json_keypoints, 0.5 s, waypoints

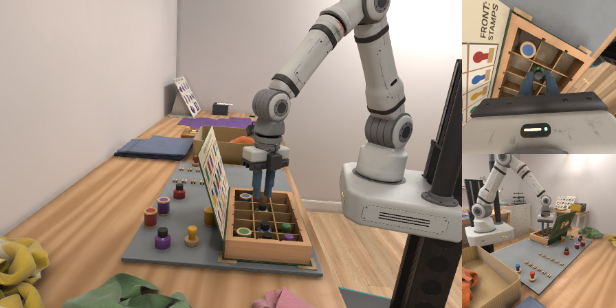R 391 354 80, 0 0 -100, -72 -70 0, 24. Camera 286 1101 402, 24 -93 -29, -96 -27 7
{"arm": {"points": [391.2, 353.7, 199.9, 407.1, 368.9, 79.9, 375.5, 338.1, 79.9]}}

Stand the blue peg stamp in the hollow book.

{"arm": {"points": [492.1, 200.0, 210.8, 507.5, 215.7, 90.8, 475.9, 184.9, 90.8]}}
